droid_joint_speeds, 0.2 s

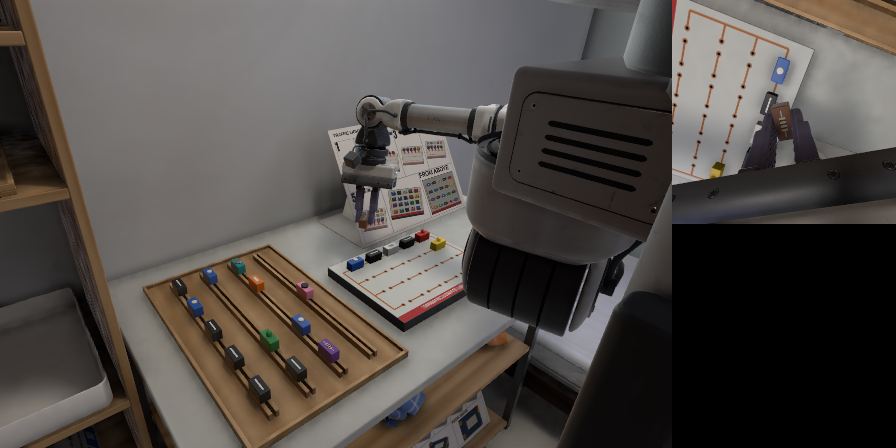R joints 74 95 -92 92 -74 91 -105, 703 -218 123, -11 16 -98, 84 55 0, 17. Torso joints 601. Base. Camera 96 345 522, 70 -56 -45, -61 -79 2

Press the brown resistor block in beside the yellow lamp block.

[0.38, 0.00, -0.02, 0.11, 0.00, -0.12, 0.43, 1.00, 0.000, 0.000, 0.000, 0.00]
